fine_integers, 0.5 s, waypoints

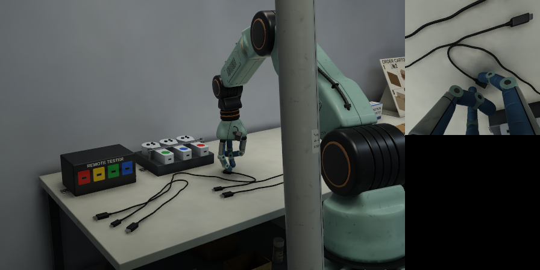R 542 -182 35, -10 -6 -99, 81 57 -12, 30, tips 0 28 102, 18 10 146, -18 10 146. Base. Camera -467 661 525, 78 -56 -29, -58 -82 1
54246,-18218,3486,-14238,-27274,1591,3005,0,2830,10183,1751,997,14617,-1794,1018,14640,0,0,0

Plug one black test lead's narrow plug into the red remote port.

54149,-18536,3447,-13937,-27350,1865,3233,0,2627,10788,2051,1197,14717,-2094,1219,14740,-10,-14,0
